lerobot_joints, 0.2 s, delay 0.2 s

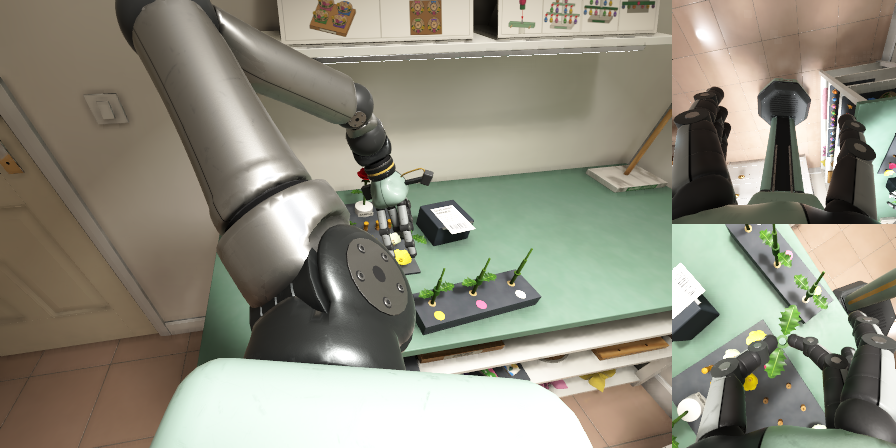R joints -50 143 -95 118 29 34 21, -65 -607 186, -46 17 -87, 27 96 5, 9, tips 0 -16 144, 23 78 145, 0 11 146, -23 78 145. L joints 137 13 -114 99 -71 44 -96, 485 33 334, 0 0 -100, 0 -100 0, 126, tips 0 76 145, 23 -74 147, 0 -74 147, -23 -74 147. Torso joints 668. Base. Head -86 41. Camera 61 -87 644, 5 -76 -65, -100 -7 0
{"right_j1.pos": -50.0, "right_j2.pos": 143.2, "right_j3.pos": -95.2, "right_j4.pos": 118.4, "right_j5.pos": 29.4, "right_j6.pos": 33.7, "right_j7.pos": 21.0, "right_grip.pos": 8, "right_thumb_x.pos": 0.0, "right_thumb_y.pos": -16.1, "right_thumb_z.pos": 144.3, "right_index_x.pos": 23.0, "right_index_y.pos": 77.8, "right_index_z.pos": 144.9, "right_middle_x.pos": 0.0, "right_middle_y.pos": 11.1, "right_middle_z.pos": 145.9, "right_ring_x.pos": -23.0, "right_ring_y.pos": 78.3, "right_ring_z.pos": 144.9, "left_j1.pos": 137.4, "left_j2.pos": 12.5, "left_j3.pos": -113.9, "left_j4.pos": 98.8, "left_j5.pos": -70.9, "left_j6.pos": 43.6, "left_j7.pos": -96.2, "left_grip.pos": 100, "left_thumb_x.pos": 0.0, "left_thumb_y.pos": 75.7, "left_thumb_z.pos": 144.9, "left_index_x.pos": 23.0, "left_index_y.pos": -74.0, "left_index_z.pos": 146.6, "left_middle_x.pos": 0.0, "left_middle_y.pos": -74.0, "left_middle_z.pos": 146.6, "left_ring_x.pos": -23.0, "left_ring_y.pos": -74.0, "left_ring_z.pos": 146.6, "t1.pos": 668.4, "forward.pos": 0.0, "left.pos": 0.0, "turn_left.pos": 0.0, "pan.pos": -85.8, "tilt.pos": 40.7}

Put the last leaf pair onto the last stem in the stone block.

{"right_j1.pos": -48.2, "right_j2.pos": 135.9, "right_j3.pos": -109.8, "right_j4.pos": 131.1, "right_j5.pos": 33.9, "right_j6.pos": 3.5, "right_j7.pos": -27.4, "right_grip.pos": 0, "right_thumb_x.pos": 0.0, "right_thumb_y.pos": -6.4, "right_thumb_z.pos": 140.5, "right_index_x.pos": 23.0, "right_index_y.pos": 77.8, "right_index_z.pos": 144.9, "right_middle_x.pos": 0.0, "right_middle_y.pos": -3.7, "right_middle_z.pos": 139.1, "right_ring_x.pos": -23.0, "right_ring_y.pos": 78.2, "right_ring_z.pos": 144.4, "left_j1.pos": 137.5, "left_j2.pos": 12.5, "left_j3.pos": -113.9, "left_j4.pos": 98.7, "left_j5.pos": -70.9, "left_j6.pos": 43.7, "left_j7.pos": -96.2, "left_grip.pos": 100, "left_thumb_x.pos": 0.0, "left_thumb_y.pos": 75.7, "left_thumb_z.pos": 144.9, "left_index_x.pos": 23.0, "left_index_y.pos": -74.0, "left_index_z.pos": 146.6, "left_middle_x.pos": 0.0, "left_middle_y.pos": -74.0, "left_middle_z.pos": 146.6, "left_ring_x.pos": -23.0, "left_ring_y.pos": -74.0, "left_ring_z.pos": 146.6, "t1.pos": 667.8, "forward.pos": 0.0, "left.pos": 0.0, "turn_left.pos": 0.0, "pan.pos": -85.8, "tilt.pos": 40.7}
